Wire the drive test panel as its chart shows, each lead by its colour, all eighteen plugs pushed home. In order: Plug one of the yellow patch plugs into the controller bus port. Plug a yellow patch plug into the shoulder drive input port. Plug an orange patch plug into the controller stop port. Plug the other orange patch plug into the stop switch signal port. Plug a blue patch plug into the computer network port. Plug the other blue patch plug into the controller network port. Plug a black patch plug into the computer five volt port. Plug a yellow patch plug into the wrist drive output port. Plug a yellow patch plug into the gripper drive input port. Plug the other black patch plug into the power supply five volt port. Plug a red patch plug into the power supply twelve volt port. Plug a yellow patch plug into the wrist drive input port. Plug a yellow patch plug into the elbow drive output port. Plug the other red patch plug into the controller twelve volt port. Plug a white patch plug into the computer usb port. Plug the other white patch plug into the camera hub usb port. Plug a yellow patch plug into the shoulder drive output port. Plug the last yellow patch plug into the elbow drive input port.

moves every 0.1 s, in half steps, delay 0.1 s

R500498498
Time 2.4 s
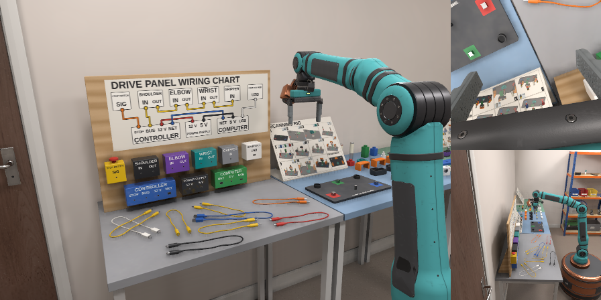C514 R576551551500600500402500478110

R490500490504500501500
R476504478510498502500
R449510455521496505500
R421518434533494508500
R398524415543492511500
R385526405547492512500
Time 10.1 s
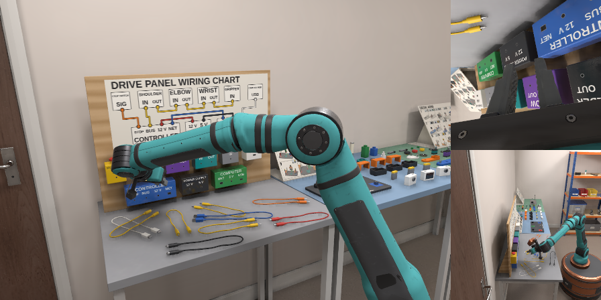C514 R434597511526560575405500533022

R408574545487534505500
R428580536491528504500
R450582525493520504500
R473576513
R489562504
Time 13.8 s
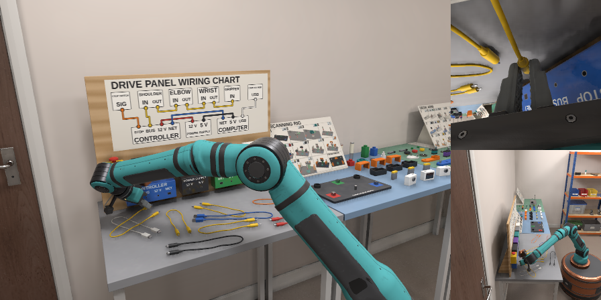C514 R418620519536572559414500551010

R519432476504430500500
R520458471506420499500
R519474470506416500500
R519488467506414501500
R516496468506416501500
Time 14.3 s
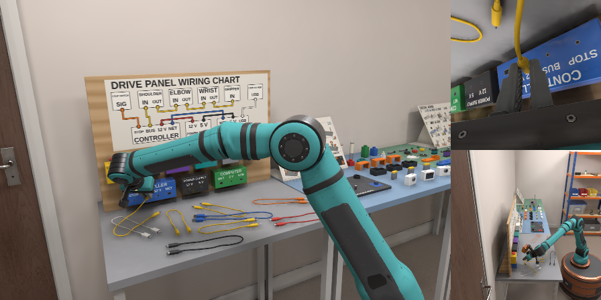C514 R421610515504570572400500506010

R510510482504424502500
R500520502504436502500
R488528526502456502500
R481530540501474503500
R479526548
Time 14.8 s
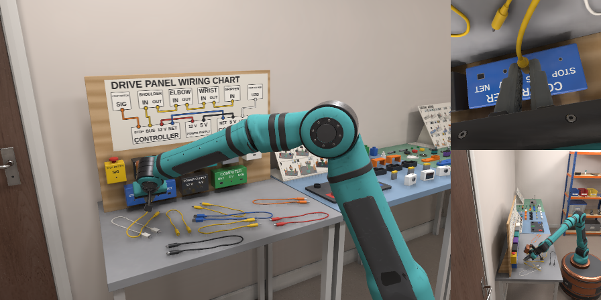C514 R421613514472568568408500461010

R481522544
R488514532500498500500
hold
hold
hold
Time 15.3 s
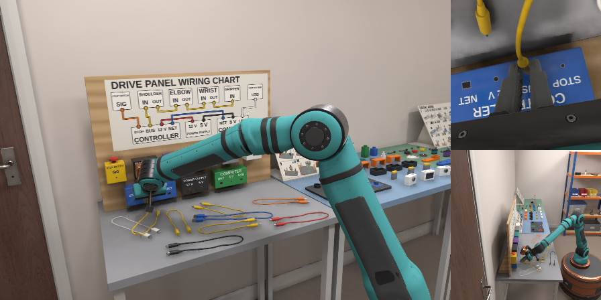C514 R418616521469568567409500458010

hold
hold
hold
R500496504
R498496508
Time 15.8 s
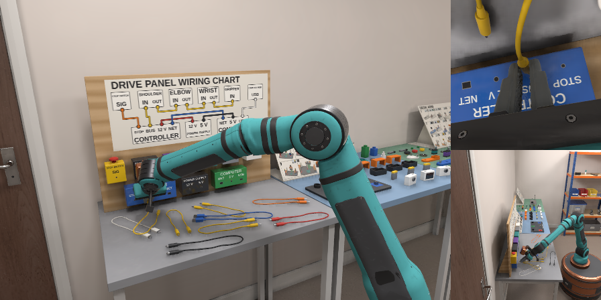C514 R418617521469568567409500458010

R497496512
R496498509
R496496509
R497496507
hold
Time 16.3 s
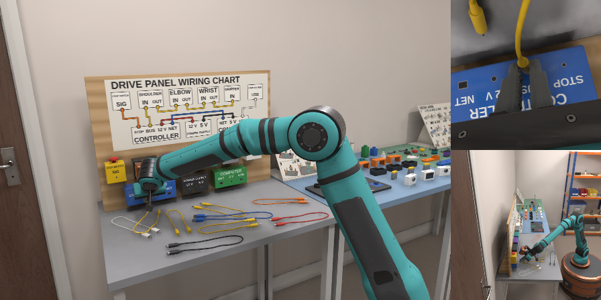C514 R417617524469568567409500458010

hold
hold
R498496508
R495496515
R492496523
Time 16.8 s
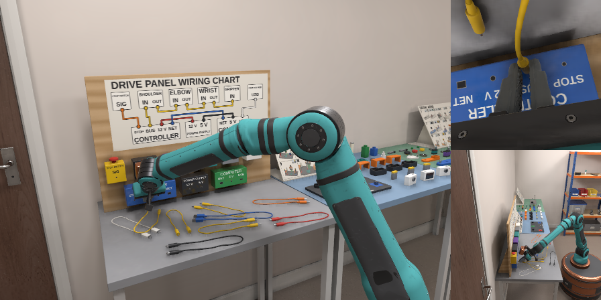C514 R416617524469568567409500458010

R492496523
R493496521
hold
R498498505
R500498500
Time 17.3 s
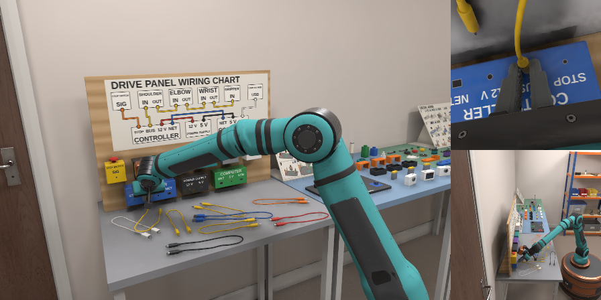C514 R415617526470569566409500458010

R502498496
hold
R503496497
hold
hold
R503496499502500501514
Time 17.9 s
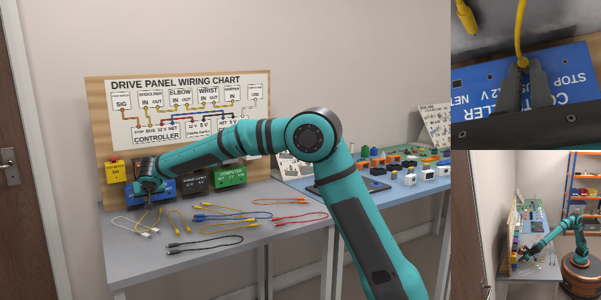C514 R415617526469568567409500458010

R503496497502500501512
hold
hold
R506490492
R511478481
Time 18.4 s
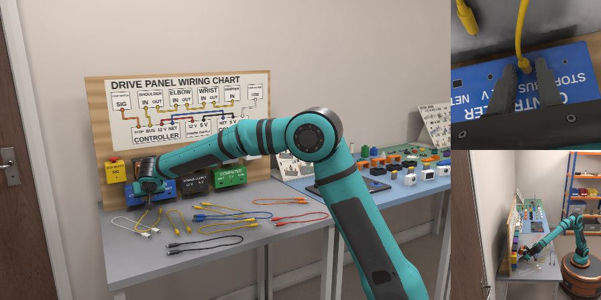C514 R415617526469567567409500458022

R529466471500508500500
R554458468500524500500
R571476475500538500500
R572508489500544500500
R558536499500538500500
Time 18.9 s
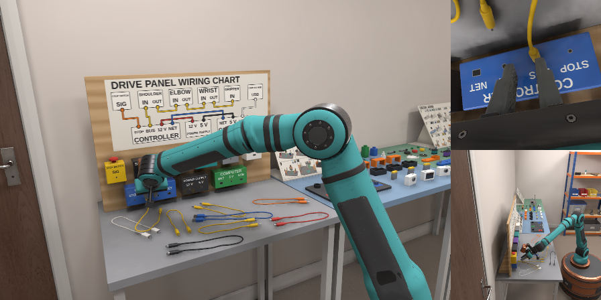C514 R422612521475567570406500467022

R536552504
R518544502
R508524500
hold
R502500498
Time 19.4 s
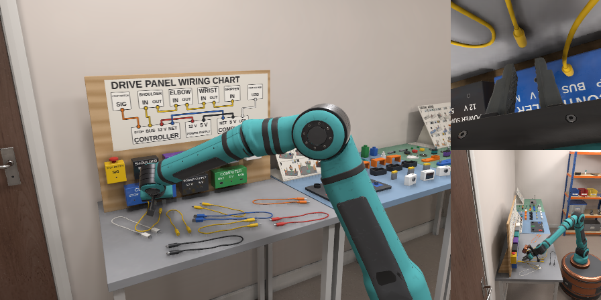C514 R429619522487567573402500483022

hold
hold
R500514498502504500500
R500528498502506500500
R500542498
R500540500500504500500
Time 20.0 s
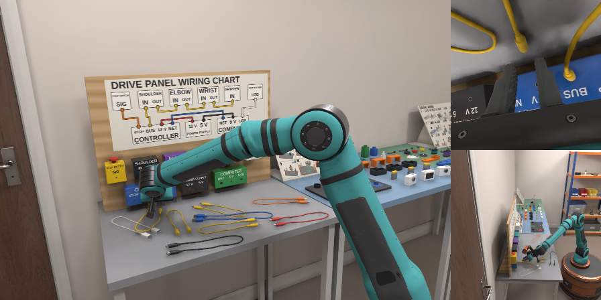C514 R429622521488567573401500484022

R502528500
hold
R502502498
hold
R502496498500500500478
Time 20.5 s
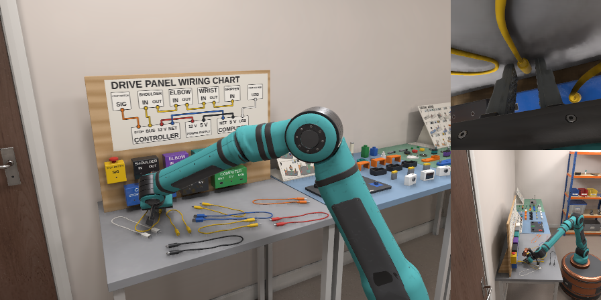C514 R429628522490567574401500486022

hold
hold
hold
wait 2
R500478498
R500456498
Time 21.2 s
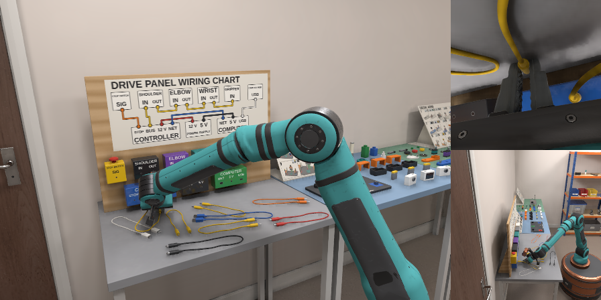C514 R429628522490567574401500486010

R499426496500498500500
R495402491500494500500
R486384486500486500500
R475370478500478500500
R464364472500470500500
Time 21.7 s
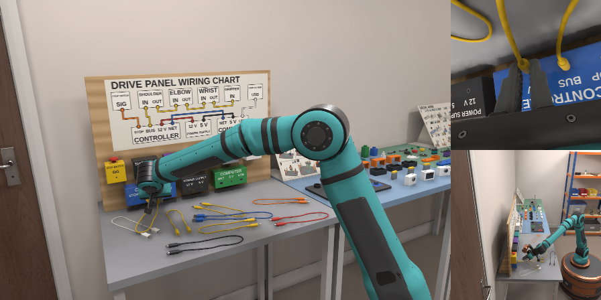C514 R428614521488567573401500483010

R458368467500466500500
R454394478500466502500
R453424497499470502500
R460460518499480502500
R469488529502488501500
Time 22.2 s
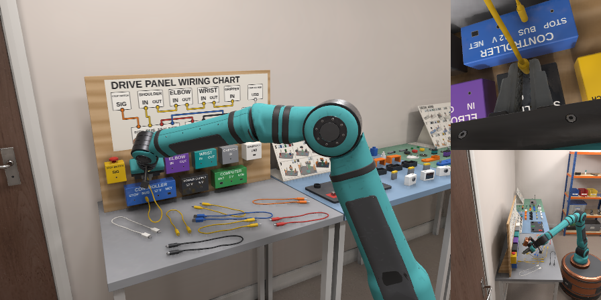C514 R420591516473567569407500463010

R483498523
hold
hold
hold
hold
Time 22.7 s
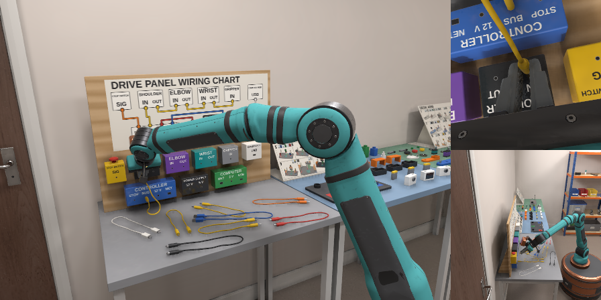C514 R415590520469567568409500458010

R500498504497500501500
R498500508496498500500
R497498512
R497498512
R498496510
R498496508
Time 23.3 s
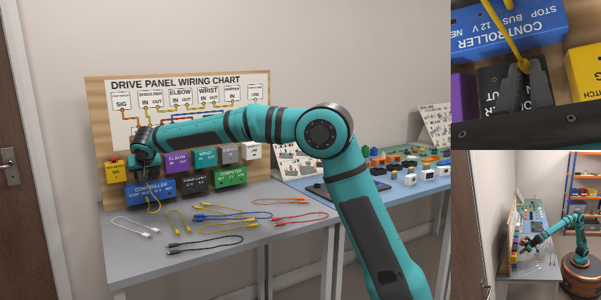C514 R415591522469568566409500458010

hold
hold
hold
hold
R498498508
R495498515
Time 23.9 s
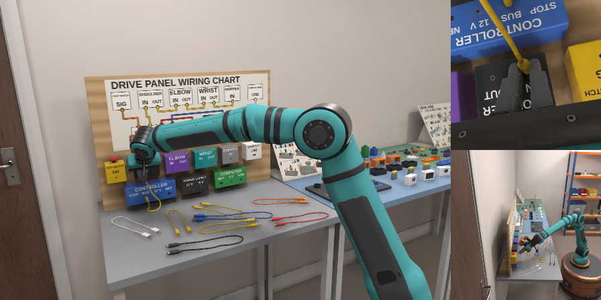C514 R414590523469568566410500457010

R492498521
R492498523
hold
hold
R500498504
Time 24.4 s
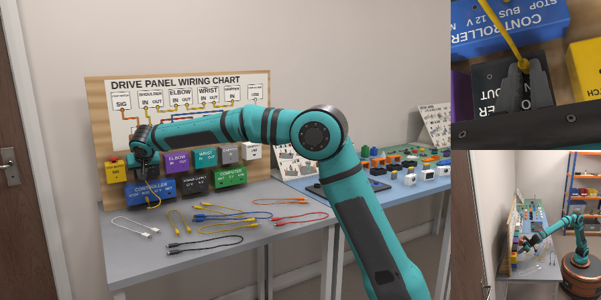C514 R413590525469569565409500457010

R501498498
R502498496
R504498495
hold
hold
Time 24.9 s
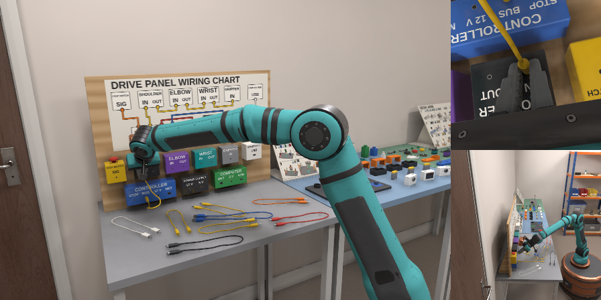C514 R413590525468568566410499457010

hold
R504498497500500500515
R504498497500500500512
hold
hold
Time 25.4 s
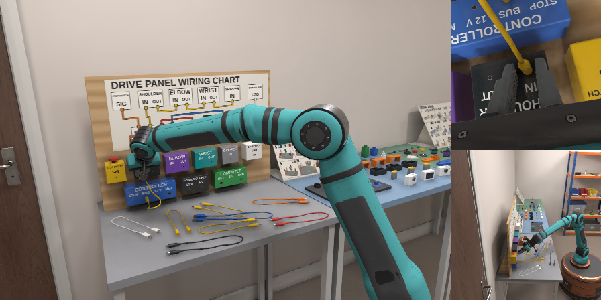C514 R413591525468568566410499457022

R507488490
R513474477
R538462467500508500500
R574458464500520500500
R610466476500536500500
R636482494500548500500
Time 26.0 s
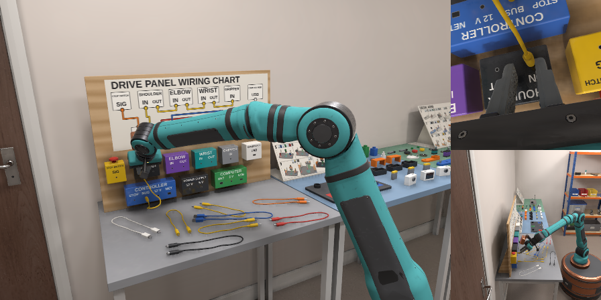C514 R418586521470568567408499460022

R649496507501554498500
R654506515501558498500
R656508516500560498500
R657508517500560498500
R657512516500560498500
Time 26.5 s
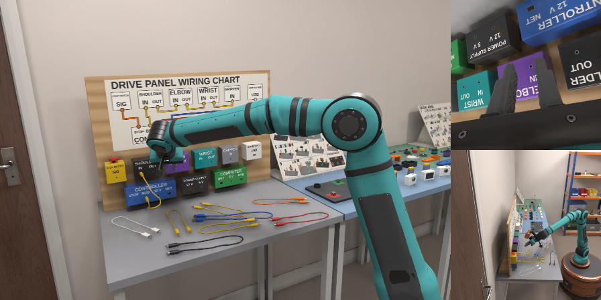C514 R445585522495568573400499494022

R658512515500562498500
R658514513500562500500
R659516512500562498500
R658516511501560498500
R655520510501560497500
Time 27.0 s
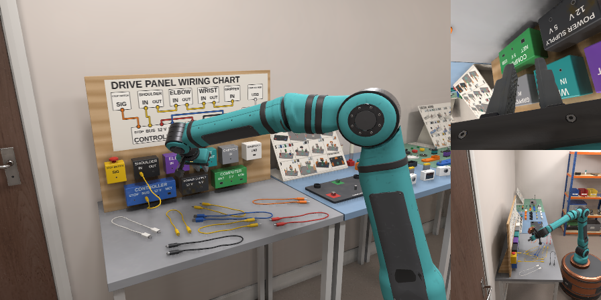C514 R476588525524568569406499534022

R654520509501560497500
R653522508500560500500
R654524508499560498500
R654526508499560498500
R651526507500560497500
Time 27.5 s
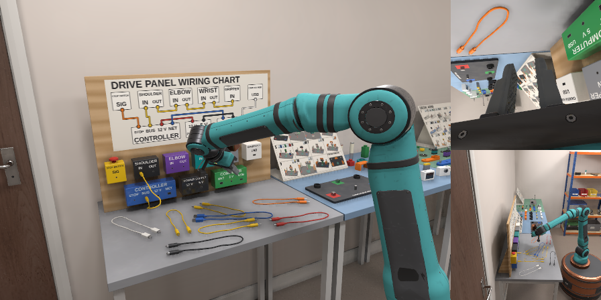C514 R506593527550568554427499568022

R649528506500560497500
R649530504501560498500
R648532504498558499500
R647532505500558500500
R646534506498558499500
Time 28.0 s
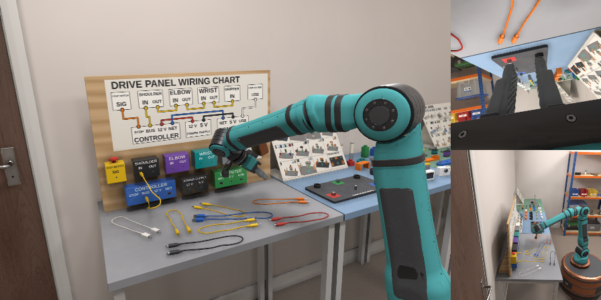C514 R535599528567567530459499591022

R643536504501558498500
R642540505499558498500
R626548503500552498500
R600560502500542500500
R566568500500528500500
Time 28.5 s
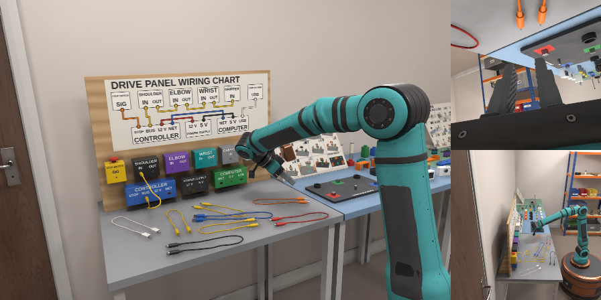C514 R563607530574567502497500600022

R538570499
R518556499
R508534499
hold
hold
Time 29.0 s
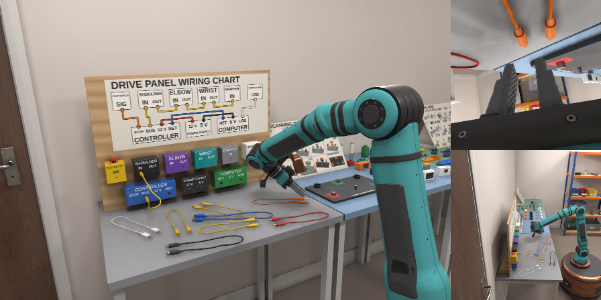C514 R572619530574567493509500600022

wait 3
R500498500
hold
hold
R502514498500500504500
R502528498501500508500
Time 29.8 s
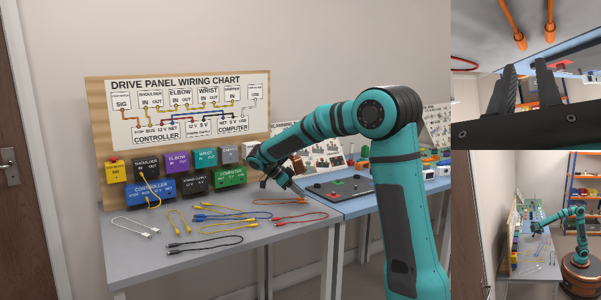C514 R572620530574567493509500600022

R502542498501500510500
R502542500501500510500
R502530498501500508500
R502516500
hold
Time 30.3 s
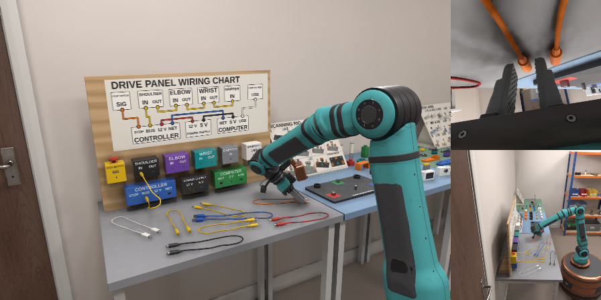C514 R572627530570571493509500600022

hold
hold
R502498498500500500478
hold
hold
hold
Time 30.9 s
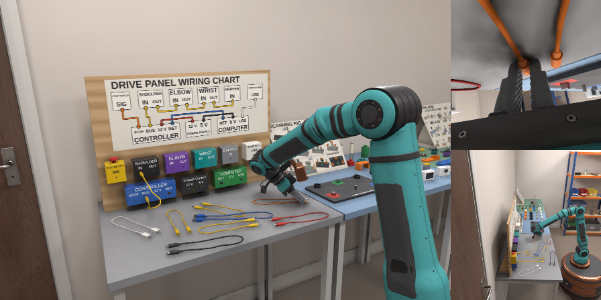C514 R572628530570572494509500600011

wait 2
R502476500
R500450500500498500500
R494414503500490500500
R486388505500480500500
R471364512500458500500
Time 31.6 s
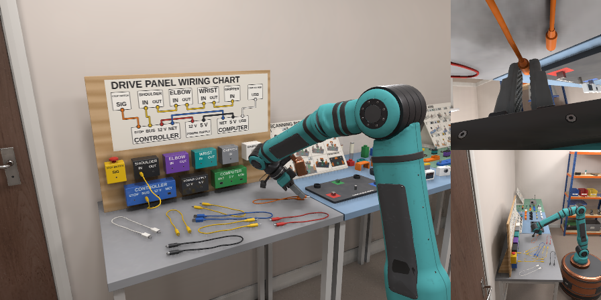C514 R571620530570572495507500600011

R455350520500438498500
R442340524502424496500
R435338528502418496500
R433336527503414496500
R437334526503412497500
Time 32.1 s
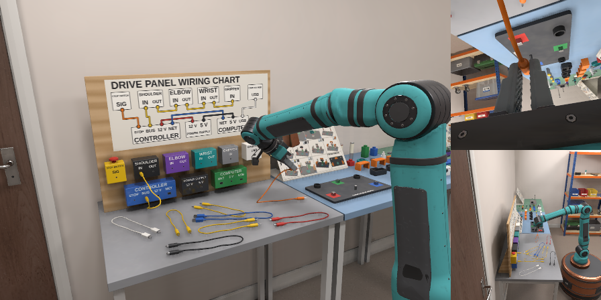C514 R561590535566571525464501593011

R448330522503412497500
R458328519504412500500
R466326517504412501500
R470324513506412500500
R473324511504412499500
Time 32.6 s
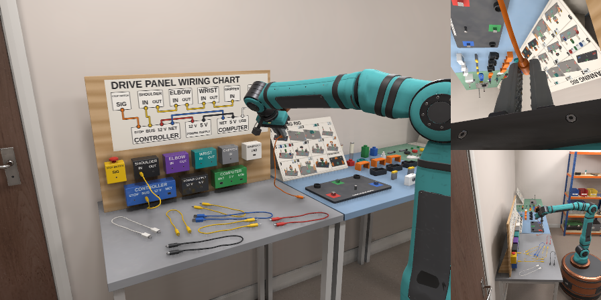C514 R551557539541570559418501557011

R471324510506412499500
R470322507504412500500
R470322505505412503500
R470322502505412503500
R464328498506414504500
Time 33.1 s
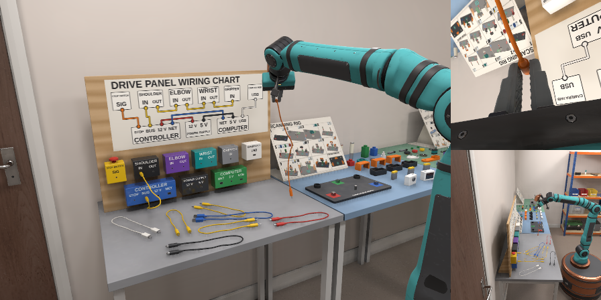C514 R545523541501568573400501500011

R437352478506426502500
R406388455506442503500
R373438428503464503500
R354476411
R344502402
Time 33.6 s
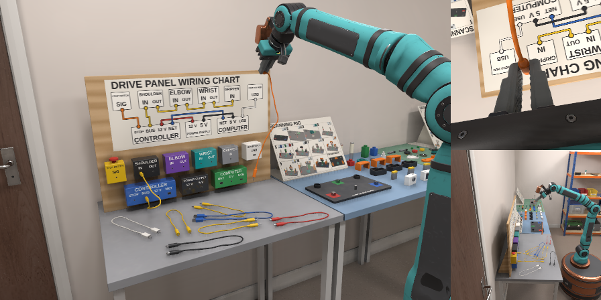C514 R529499534470566569409501459011

R341512399
R341516400499498502500
R341516400
R341518400
R340518399
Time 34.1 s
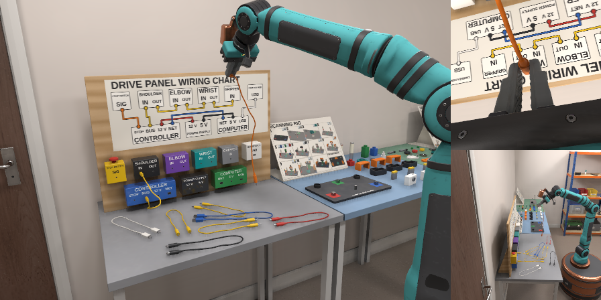C514 R498501515469566568409501458011

R342516398
R342518399
R342516399
R342518399
R342516399
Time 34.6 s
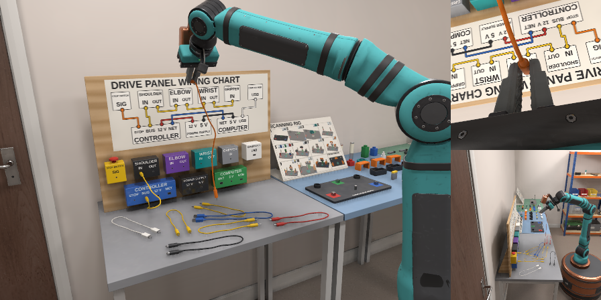C514 R467504495468566568409501458011

R343516398
R344516398
R345518401
R354532407
R369554417
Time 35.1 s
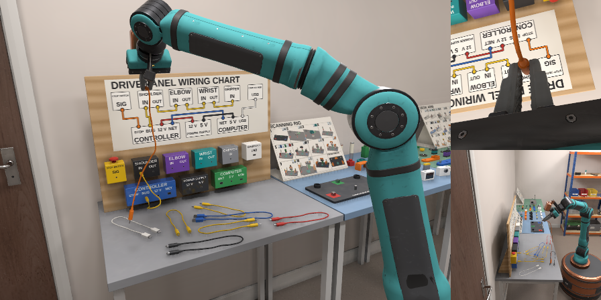C514 R435508476468566568409500458011

R407594443
R449630472
R481654498
R498664508
R497664521
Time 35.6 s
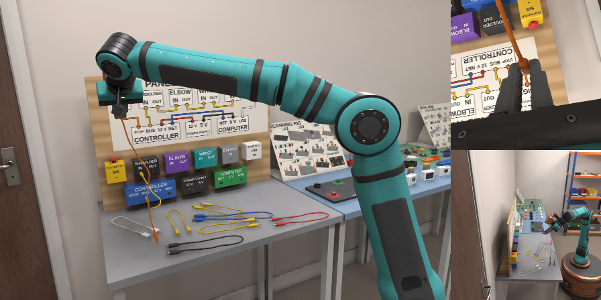C514 R420530468468566568409500458011

R495660533
R494652550
R493646561
R492642569
R491638571
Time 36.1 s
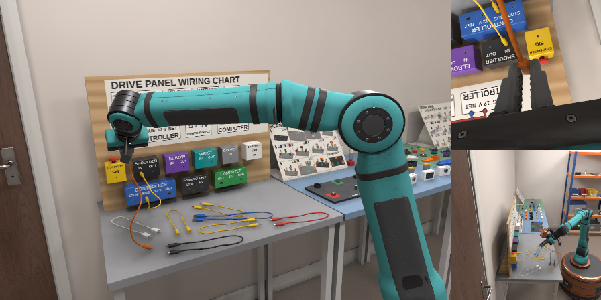C514 R418562476468566568410500457011

R491638571
R489638570
R488638572
R487636574
R485632579
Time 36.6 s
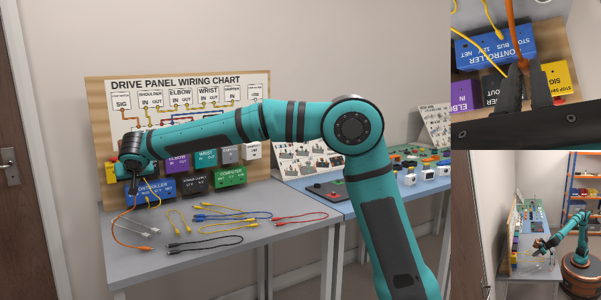C514 R416590491468566568410500457011

R482620580
R481596577
R481570568
R479550563
R477536558
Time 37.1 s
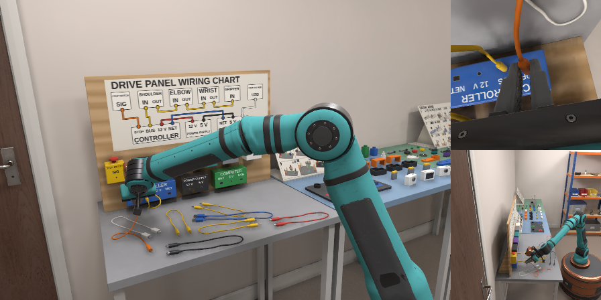C514 R412611507468566568410500457011

R476528555
R480522548
R486514533
hold
hold
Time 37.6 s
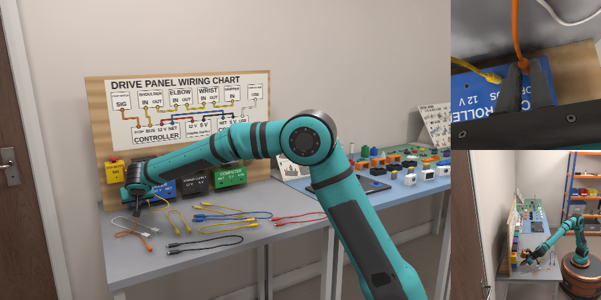C514 R407617516468566568410500457011

hold
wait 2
R501494503498498499500
R499492506
R498492510
R497494510500498500500
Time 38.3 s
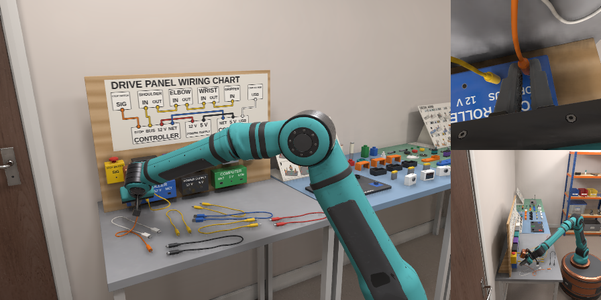C514 R407617517468567567410500457011

R497496510500498500500
R498496508
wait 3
R499498506
R498498508
hold
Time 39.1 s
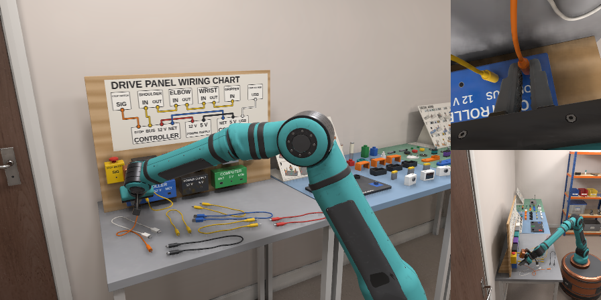C514 R406617519468566568410501456011

hold
R500496500
R503496495
R506496487
R510496485
R509496486
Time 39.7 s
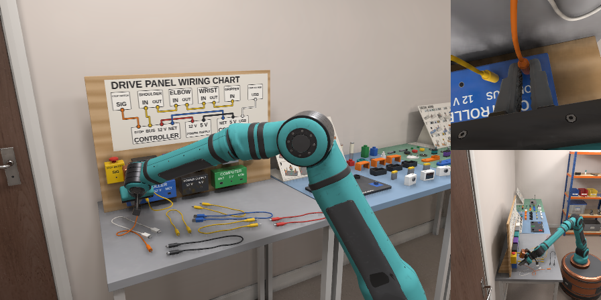C514 R406617518468566568410501456011

hold
hold
hold
hold
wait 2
R504496497
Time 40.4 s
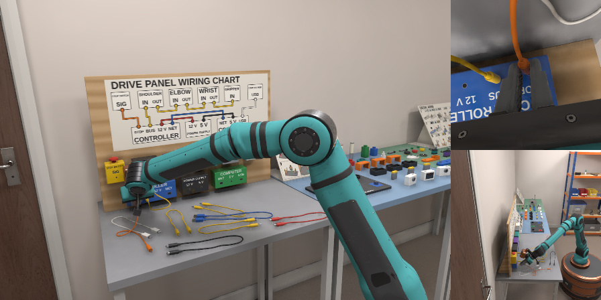C514 R407617517467567567410500456011

hold
hold
R498496504
R496496509500502500500
R496496513
R496496513
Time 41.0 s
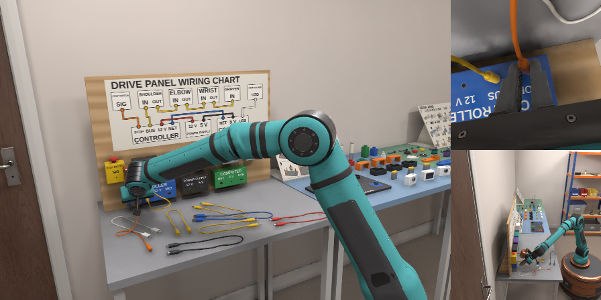C514 R407617517468567567410500456011

R497494510
hold
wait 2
R500496504
R499496506
hold
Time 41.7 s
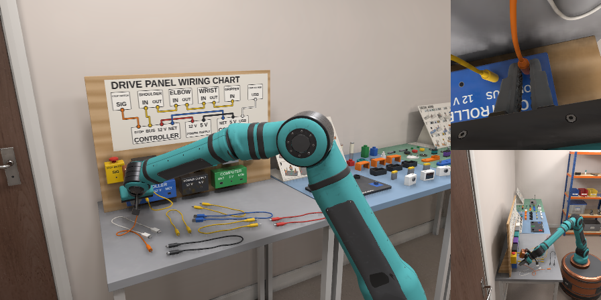C514 R406617519468566568410501457011

hold
R504496497
R507496490
R510496483
R511496481
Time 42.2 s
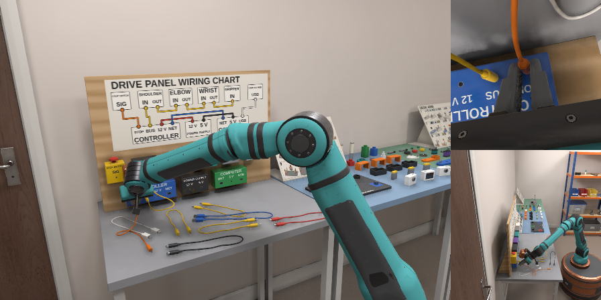C514 R406617519468567567410501456011

R510496485
hold
hold
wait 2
R498496504502498501500
R496494509504498502500
